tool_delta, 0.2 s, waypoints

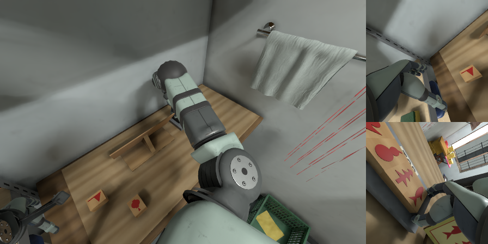R -32 563 522, -13 98 -14, 72 -1 -69, 54, tips 12 4 104, 20 71 105, 5 71 105, -8 36 47. L -336 410 55, 1 100 0, 86 -1 -52, 81, tips 13 10 103, 18 -89 104, 3 -89 105, -11 -90 102. Base. Head -59 49. Camera 1467, 0 75 66, 100 0 0

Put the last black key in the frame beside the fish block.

R500500500500500500507t500496500i500505500m500505500r500500500 L500500500 B500500500 E501500
